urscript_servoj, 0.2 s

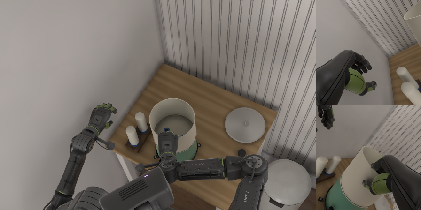R joints 75 3 -99 113 10 -87 93, 416 146 291, 39 18 -90, 84 34 43, 0, tips 16 41 123, 21 56 125, 3 48 122, -12 50 122, -28 52 109. L joints -15 38 23 124 37 -49 7, 455 400 284, 51 2 -86, -86 -1 -51, 31, tips 15 -24 125, 21 -70 125, 4 -70 125, -13 -71 122, -28 -72 109. Torso joints 472. Base. Camera -187 -221 1771, 44 26 -86, 36 -93 -10
servoj([1.3107, 0.0603, -1.7329, 1.9795, 0.1680, -1.5239, 1.6310]) # right
rq_move(255) # right
set_thumb([0.016, 0.041, 0.123]) # right
set_index([0.021, 0.056, 0.125]) # right
set_middle([0.003, 0.048, 0.122]) # right
set_ring([-0.012, 0.050, 0.122]) # right
set_little([-0.028, 0.052, 0.109]) # right
servoj([-0.2582, 0.6566, 0.4077, 2.1715, 0.6445, -0.8473, 0.1263]) # left
rq_move(173) # left
set_thumb([0.015, -0.024, 0.125]) # left
set_index([0.021, -0.070, 0.125]) # left
set_middle([0.004, -0.070, 0.125]) # left
set_ring([-0.013, -0.071, 0.122]) # left
set_little([-0.028, -0.072, 0.109]) # left
set_torso([0.472])
set_base([0.000, 0.000, 0.0000])

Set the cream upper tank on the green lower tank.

servoj([1.3045, 0.0560, -1.7520, 1.9724, 0.1436, -1.5223, 1.6410]) # right
set_thumb([0.009, 0.069, 0.109]) # right
set_index([0.020, 0.042, 0.119]) # right
set_middle([0.005, 0.038, 0.115]) # right
set_ring([-0.013, 0.051, 0.122]) # right
set_little([-0.027, 0.051, 0.108]) # right
servoj([-0.2571, 0.6574, 0.4070, 2.1697, 0.6452, -0.8469, 0.1260]) # left
set_middle([0.004, -0.069, 0.125]) # left
